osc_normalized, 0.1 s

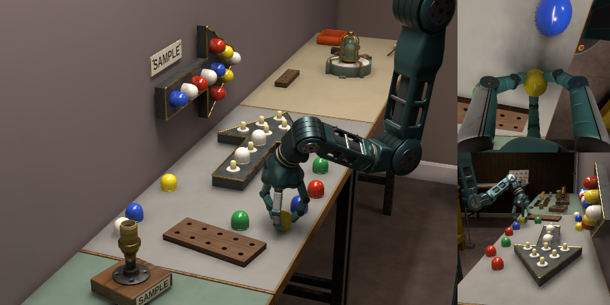R 341 165 27, 0 0 -100, -88 48 0, 34, tips 0 -23 151, 23 13 152, -23 13 151. Base. Camera -32 1691 887, 29 -87 -41, -95 -31 0

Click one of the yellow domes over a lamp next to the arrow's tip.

[0.013, -0.047, 0.044, 0.001, -0.001, -0.029, 0.74, 0.000, 0.000, 0.000, 0.000, 0.000, 0.000, 0.000, 0.000, 0.000, 0.000, 0.000, 0.000]
